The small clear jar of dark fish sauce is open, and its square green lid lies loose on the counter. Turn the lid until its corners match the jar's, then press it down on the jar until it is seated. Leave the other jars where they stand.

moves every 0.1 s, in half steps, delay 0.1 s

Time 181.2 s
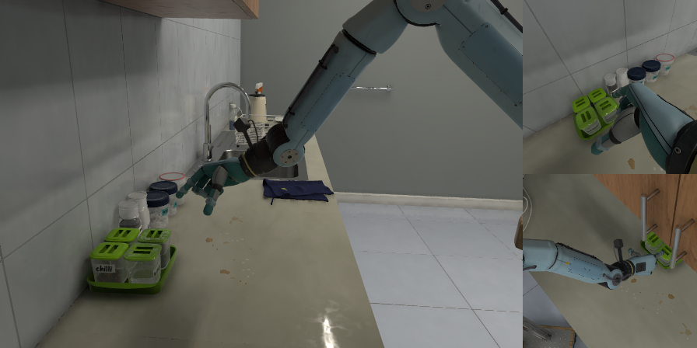C518 R467573445442567453437499578072t515488623i515605624m506544574r490540566l479539560e569467417

R591468521496510504500
R569478516497508503500
R543488509
hold
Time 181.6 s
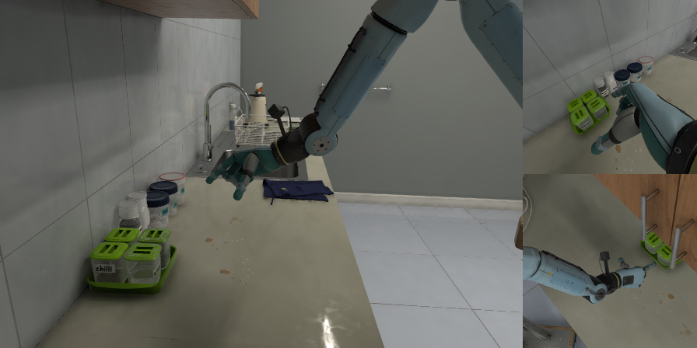C518 R480568449438564456442500581072t515488623i515606624m506544574r490540566l479539560e576460417

R510496501
hold
hold
hold
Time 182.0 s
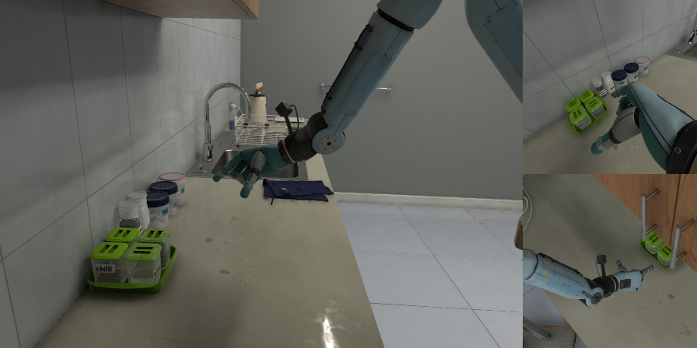C518 R482568449437564456442500582072t515488623i515606624m506544574r490540566l479539560e576460417

hold
hold
hold
hold
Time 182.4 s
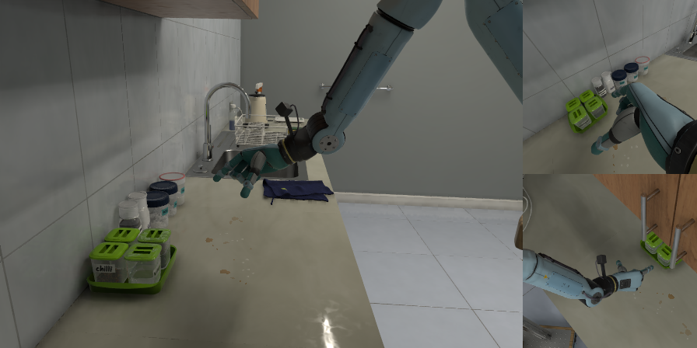C518 R482568449437564456442500582072t515488623i515606624m506544574r490540566l479539560e576460417

hold
hold
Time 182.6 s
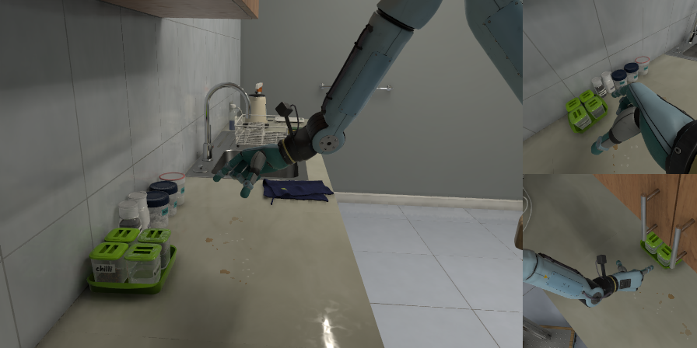C518 R482568449437564456442500582072t515488623i515606624m506544574r490540566l479539560e576460417

hold
hold
hold
hold
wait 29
done
